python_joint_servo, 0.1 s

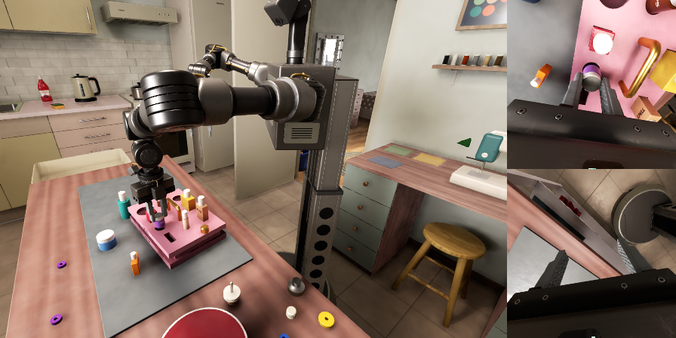R joints 110 35 -114 123 -71 8 85, 448 -240 1042, 0 0 -100, -100 0 0, 80. L joints 99 41 -117 104 -68 1 -76, 505 318 956, 0 0 -100, -73 -68 0, 28. Torso joints 811. Base. Camera 249 952 1413, -5 -90 -43, -100 5 2
right.servo_j([1.926, 0.614, -1.990, 2.144, -1.240, 0.131, 1.489])
right.gripper.move(0.080)
left.servo_j([1.721, 0.719, -2.039, 1.810, -1.192, 0.024, -1.326])
left.gripper.move(0.028)
torso.move(0.811)
base.move(0.000, 0.000, 0.000)

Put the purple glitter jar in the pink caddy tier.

right.servo_j([1.926, 0.615, -1.990, 2.144, -1.239, 0.131, 1.489])
left.servo_j([1.716, 0.717, -2.039, 1.807, -1.189, 0.021, -1.326])
left.gripper.move(0.023)
